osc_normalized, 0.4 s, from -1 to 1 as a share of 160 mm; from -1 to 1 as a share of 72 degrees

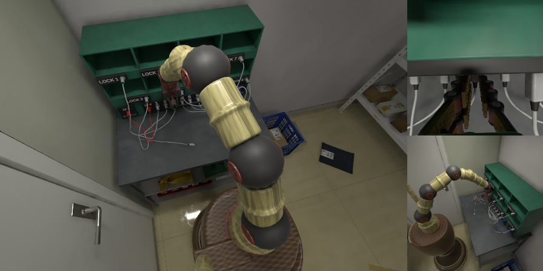R 734 166 890, 19 0 -98, 1 -100 1, 12. Base. Camera 45 177 1697, 48 -13 -87, -26 -97 0

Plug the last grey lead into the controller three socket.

[-0.004, 0.001, 0.000, 0.001, -0.004, 0.002, 0.62, 0.000, 0.000, 0.000]
